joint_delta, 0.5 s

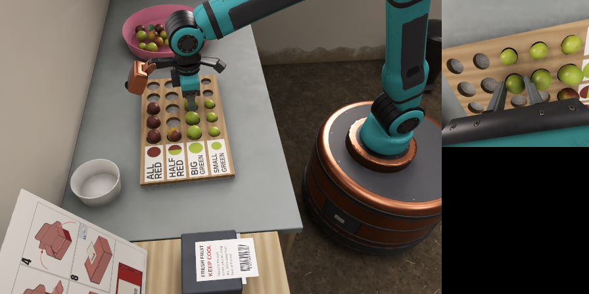R joints -13 16 93 0 71 3, 783 166 37, 0 0 -100, -17 99 0, 37. Camera 703 902 721, -1 -64 -77, -100 1 0

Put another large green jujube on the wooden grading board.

R501499504497492499498
